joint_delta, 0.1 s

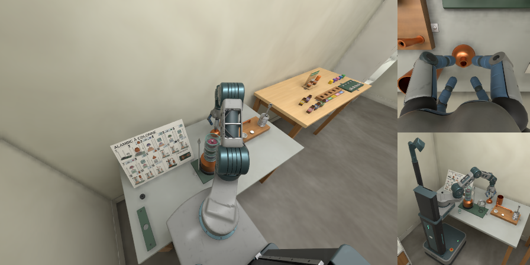R joints 48 -16 47 82 0 51 -77, 562 -367 116, 0 0 -100, 71 70 0, 56, tips 0 -37 157, 37 0 157, 0 37 157, -37 0 157. Torso joints 586. Base. Camera 8 123 836, 57 -34 -75, -51 -86 0

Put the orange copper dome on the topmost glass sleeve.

R500500509500500490500495t500504500i495500500m500496500r504500500
